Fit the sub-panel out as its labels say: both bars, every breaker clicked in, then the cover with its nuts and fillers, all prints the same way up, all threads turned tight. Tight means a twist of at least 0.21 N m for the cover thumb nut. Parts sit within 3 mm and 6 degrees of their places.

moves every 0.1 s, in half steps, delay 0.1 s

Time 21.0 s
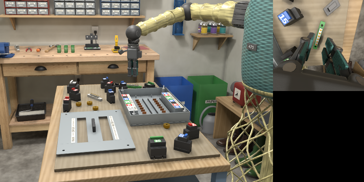C518 R495608663500600500518500598032e584524739

R500502500
R500508500
R501520497
R501534497
R500550500
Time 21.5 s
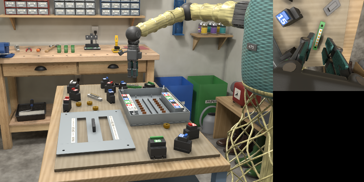C518 R495610663500600500518500598032e583524738

R501556502
R502552499
R502542499
R502526499
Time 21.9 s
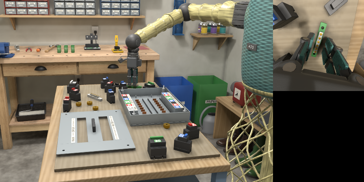C518 R495622663500600500518500598032e581525737

R502510499
R499502496
hold
hold
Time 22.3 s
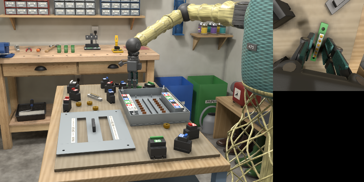C518 R495626663500600500518500598032e579525737

R502498499500500500468
hold
hold
hold
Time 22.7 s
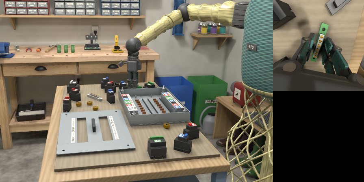C518 R495626663500600500518500598029e579525737

hold
R500494500
R500486500
R501470497
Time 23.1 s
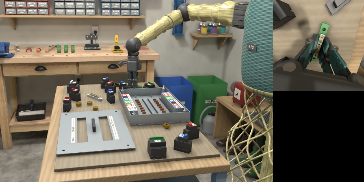C518 R495625663500600500518500598015e580525737

R501454497
R501446497
R500448500
R500466500
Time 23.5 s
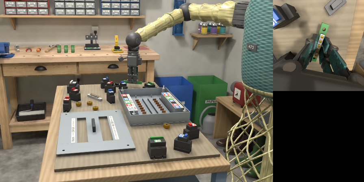C518 R495617663500600500518500598015e582524738

R499482498
R499492498
R502496499
hold
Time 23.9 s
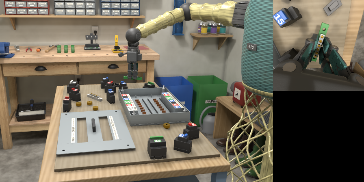C518 R495612663500600500518500598015e583524738

hold
R499492498
R499484498
R503468490500498500500
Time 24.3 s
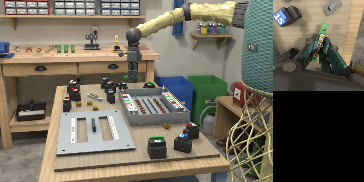C518 R495612663500600500518500598015e583524738

R506456481500496500500
R512460460502492499500
R518474441502488499500
R525486418500482500500
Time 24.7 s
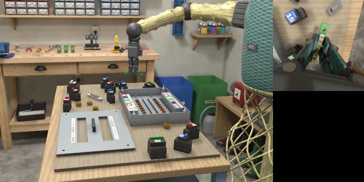C518 R496604659500600500515500599015e583523738

R531494400500478500500
R536498388500476500500
R536500384499476498500
R533498392499476498500
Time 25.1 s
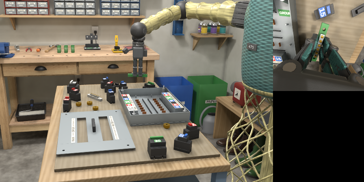C518 R502602639500600501500499600015e572521733

R530500403500478500500e436506461
R525504424498484501500e450514466
R519512443497488499500
R507528466497492499500
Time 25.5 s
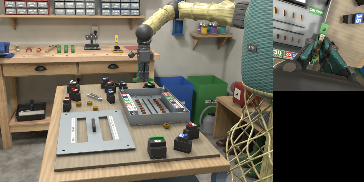C518 R509603618500600502484498599015e558521724

R505550484
R502558495
R502556499
R500538500
